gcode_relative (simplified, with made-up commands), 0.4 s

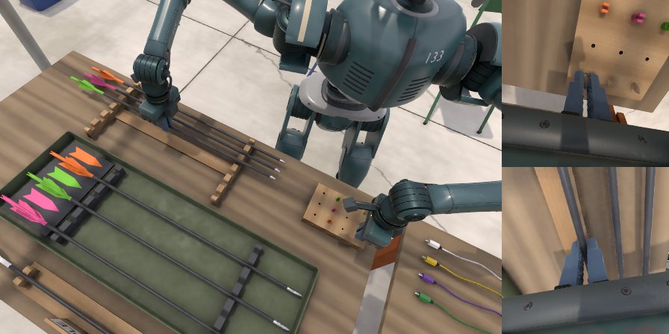R 192 -537 845, 0 0 -100, -95 30 0, 7. L 409 39 855, 1 0 -100, -95 30 -1, 7. Base. Camera 664 -260 1517, -50 -1 -87, -17 98 9

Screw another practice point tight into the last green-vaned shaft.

T1 G91 G1 X29.0 Y-19.6 Z63.5 A0.0 B0.0 C0.0 S0.0
T2 G91 G1 X0.8 Y-26.3 Z36.8 A-8.4 B5.8 C11.9 S0.1
